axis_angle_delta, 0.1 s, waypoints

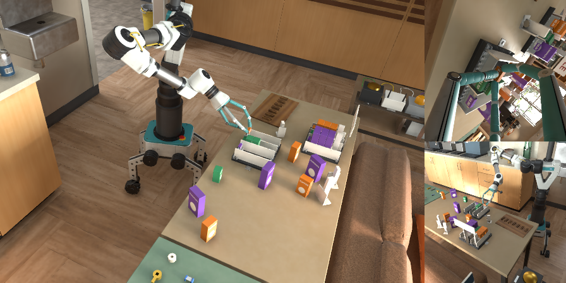R 429 -522 869, 76 -27 -60, 56 -21 80, 14, tips 0 0 198, 18 10 199, -18 9 199. Base. Camera 309 -1765 1781, -1 78 -63, 99 8 8

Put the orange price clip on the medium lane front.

position: 0.0 0.0 0.0; rotation: 0.29 0.95 0.10 5.3; gripper: 0.0; thumb: 0.0 0.0 0.0; index: -1.4 -0.2 -0.4; middle: 1.4 -0.2 -0.4
base: 0.0 0.0 0.0
